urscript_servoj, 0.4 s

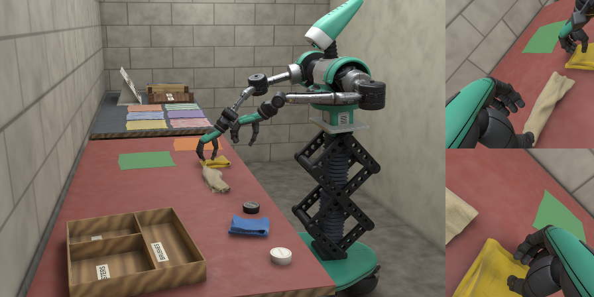R joints 82 7 -101 63 46 -54 69, 616 50 34, 2 1 -100, 99 11 2, 25, tips 15 27 124, 21 67 125, 4 67 125, -13 68 122, -28 69 109. L joints 58 86 -58 109 91 -39 -8, 510 336 186, 16 -7 -98, -87 46 -17, 40, tips 15 -19 125, 21 -74 125, 4 -74 125, -13 -75 122, -28 -77 109. Torso joints 279. Base. Camera 864 1977 641, -16 -95 -28, -99 16 0
servoj([1.4255, 0.1203, -1.7555, 1.0953, 0.8115, -0.9365, 1.2096]) # right
rq_move(188) # right
set_thumb([0.015, 0.027, 0.124]) # right
set_index([0.021, 0.067, 0.125]) # right
set_middle([0.004, 0.067, 0.125]) # right
set_ring([-0.013, 0.068, 0.122]) # right
set_little([-0.028, 0.069, 0.109]) # right
servoj([1.0164, 1.4983, -1.0126, 1.9075, 1.5841, -0.6877, -0.1325]) # left
rq_move(149) # left
set_thumb([0.015, -0.019, 0.125]) # left
set_index([0.021, -0.074, 0.125]) # left
set_middle([0.004, -0.074, 0.125]) # left
set_ring([-0.013, -0.075, 0.122]) # left
set_little([-0.028, -0.077, 0.109]) # left
set_torso([0.279])
set_base([0.000, 0.000, 0.0000])

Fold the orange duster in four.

servoj([1.4175, 0.1376, -1.7775, 1.1415, 0.6743, -0.9169, 1.3229]) # right
rq_move(158) # right
set_thumb([0.015, 0.022, 0.124]) # right
set_index([0.021, 0.072, 0.125]) # right
set_middle([0.004, 0.072, 0.125]) # right
set_ring([-0.013, 0.072, 0.122]) # right
set_little([-0.028, 0.074, 0.109]) # right
rq_move(150) # left
set_thumb([0.015, -0.020, 0.125]) # left
set_ring([-0.013, -0.074, 0.122]) # left
set_base([0.000, 0.000, 0.0001])
